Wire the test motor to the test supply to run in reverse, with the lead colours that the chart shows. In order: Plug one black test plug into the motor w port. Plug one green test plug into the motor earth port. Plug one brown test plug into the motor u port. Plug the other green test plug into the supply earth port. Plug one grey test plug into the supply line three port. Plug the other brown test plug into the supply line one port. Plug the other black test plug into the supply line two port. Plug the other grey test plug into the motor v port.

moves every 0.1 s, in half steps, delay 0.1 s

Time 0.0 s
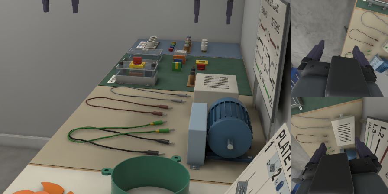C521 R556557578500600500599500484094e534510490 L427553593500600500599500484094e412512506

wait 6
Re497496507
Re497494512 L500500500500500500460
R499500493500502500500e495500507 L502504495500500500460
R496500479500504500500e485506494 L505508483500498500460
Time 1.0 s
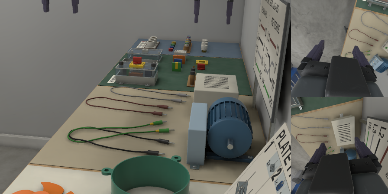C521 R556557578500600500599500484094e534510490 L427553593500600500599500484094e412512506

R491500457500508500500e472522470 L510518463500494500500
R484500421501516498500e455538443 L518528444500492500460
R480504391501522498500e444546419 L521536426500492500460
R480506386501522498500e442542413 L523542414500490500469
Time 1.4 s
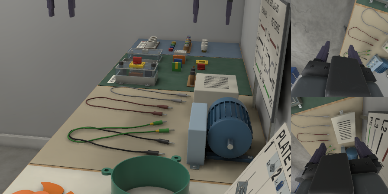C521 R554557574499600500598501480094e530513485 L428555588500600500599500487061e412516499

R478500396500522500500 L527542414500488500500
R476500396499522502500 L527542414500488500500
R475500393499522502500 L526544411502488501500
R476502396498522499500 L524546410502488501500
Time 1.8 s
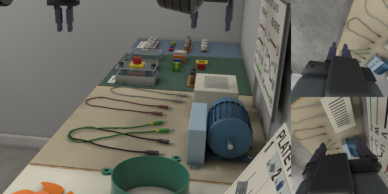C521 R550557549500600501593500464094e518521465 L434564569500600501600500495023e409522481

R479500403498520499500 L526544411500490500500
R481500413499518502500 L527542414501488498500
R484500432499514502500e478496431 L526544411501488498500
R488502453498510499500e491496450 L524544410500488500500
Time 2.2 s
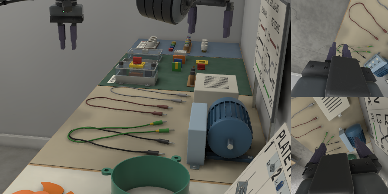C521 R545557525500600501585500448094e508522446 L441575547500600502600500506023e402523465

R495500476e496498474 L525540419500490500500
R499500493500502500500e497498492 L521536428500492500500
L516528444500492500500
L512518464
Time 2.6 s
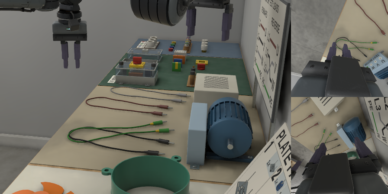C521 R543557518500600500583500444094e507522439 L446584529499600502599500513023e392522456

R499500502 L506510481
L503504493
hold
hold
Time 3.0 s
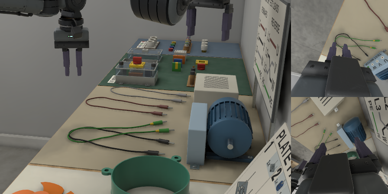C521 R543557518500600500582500443094e507521439 L448587523499600502599500516023e389522454

hold
Re512502492
Re524504486 L500500500500498500500
Re521502487
hold
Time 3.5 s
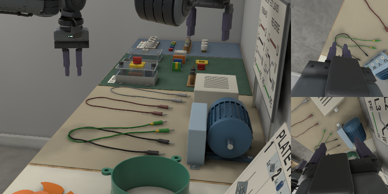C521 R543557518500600500583500444094e509522437 L448587523499600502599500516023e389522454

hold
hold
hold
B500501498
B500502493
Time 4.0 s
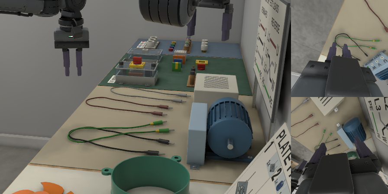C521 R543557518500600500582500443094e510522437 L448587523499600502599500516023e389522454

B500503487
B500505482
B499507476
B499509471
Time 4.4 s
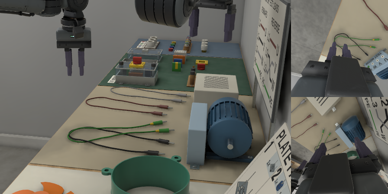C521 R544557515500600500580500441094e509522435 L450587524499600502599500513023e388522457

B499510465
B500511460
B500513455
B500514451
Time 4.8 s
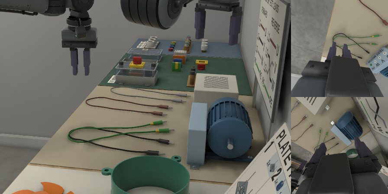C521 R547557505500600500573500431094e503522430 L454587525500600502600500500023e385522465

B499515446
B499517442
B500518438
B500519434
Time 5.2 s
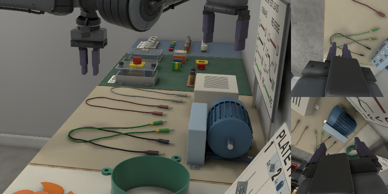C521 R549557492500600500562500421094e493522425 L460587526500600502599500486023e383522478

B500519431
B499520428
B499522425
B500523423
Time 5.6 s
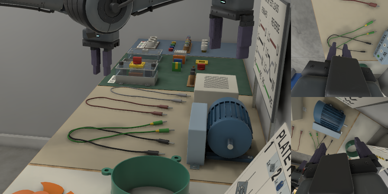C521 R548557472500600500541500409094e479522420 L470587526500600502593500462023e383522496

B500523421
L502498501 B500523419
B500523417
B500523417
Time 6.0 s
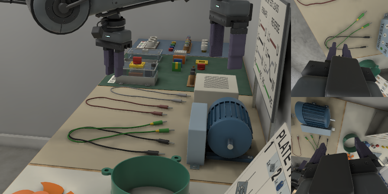C521 R543557454500600500520500402094e463522418 L478587524501600502582500443023e388522515

B500524416
B500524416
B500524417
B500524417
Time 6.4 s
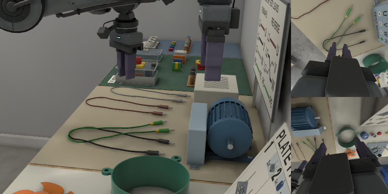C521 R530557433500600500491500400094e445522421 L488587518501600502562501422023e398522534

B500523419
B500523419
B500522422
B500522423
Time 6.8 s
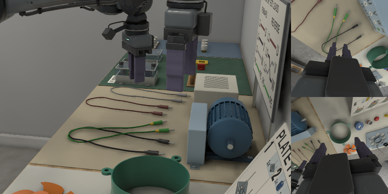C521 R517557419500600500469500405094e429522427 L494587512502600501544501410023e412522549

B499521426
B499520429
B500519432
B500519436
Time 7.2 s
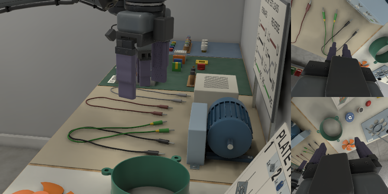C521 R497557408500600500446500416094e416522437 L500587503502600501519501402023e427522559

B500518439
B499516443
B499514448
B500513453
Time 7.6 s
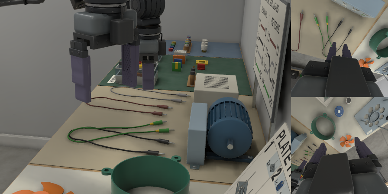C521 R483557403500600500431500427094e408522447 L502587496502600501501500400023e442522564

B500513457
B499511462
B499509468
B500508473
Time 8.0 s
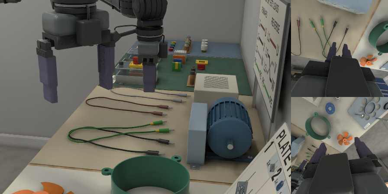C521 R472557401500600500423500437094e403522455 L503587491502600500488501401023e453522567

B500506478
B500504484
B500503490
B500502495
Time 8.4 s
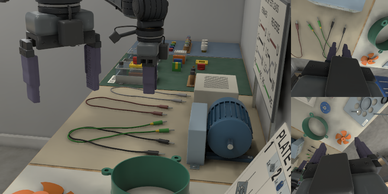C521 R466557401500600500419500441094e401522459 L503587488502600500482500402023e458522567

hold
hold
L502510496500502500500
L502522495500504500500
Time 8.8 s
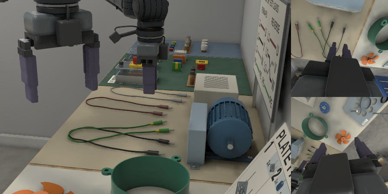C521 R466557401500600500419500442094e401522459 L504587488502600500481500402023e459522567

L503540488500506500500
L504556482500508500500
L504564480500508500500
L504560480498508499500
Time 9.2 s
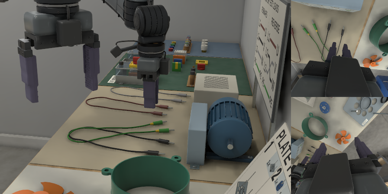C521 R466557401500600500419500442094e401522459 L504597485502600500476501403023e462522564

L504546486498506499500
L501528492500504500500
L502512496
hold
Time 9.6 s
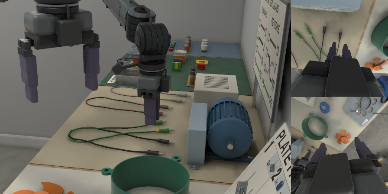C521 R466557401500600500419500442094e401522459 L505606482502600500472500404023e466523560

L500500500
hold
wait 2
L500514500
L498530499500498500500
